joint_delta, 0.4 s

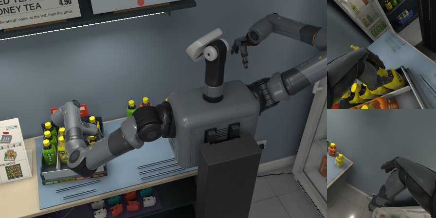R joints 49 130 -42 128 -73 47 -153, 440 -300 497, 0 0 -100, 100 -1 0, 96, tips 17 -13 122, 29 106 123, 6 107 125, -18 107 121. L joints 3 57 -4 89 95 -87 -89, 442 414 168, 1 -2 -100, -1 100 -2, 20, tips 16 -29 123, 25 -65 124, 6 -66 124, -13 -42 57. Torso joints 917. Camera -858 415 1476, 73 -19 -66, -28 -96 -3

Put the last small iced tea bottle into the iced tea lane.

R502504496501503498497500t500500500 L493511513525509492521508t500505500i501495500m500495500r500500500
